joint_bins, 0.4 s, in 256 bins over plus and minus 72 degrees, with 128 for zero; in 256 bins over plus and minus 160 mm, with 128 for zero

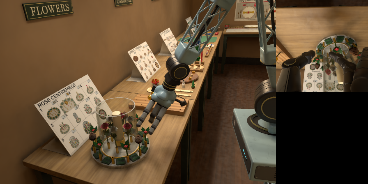R joints 13 6 8 144 -30 8 -53, 531 -64 156, 39 -10 -92, 25 97 0, 43, tips 0 -34 176, 30 124 157, 0 32 178, -30 124 157. Torso joints 452. Camera 377 817 692, 23 -88 -41, -97 -22 -7

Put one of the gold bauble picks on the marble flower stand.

146 129 137 126 162 128 81 73 128 128 128 128 128 128 128 128 128 128 128 128 128
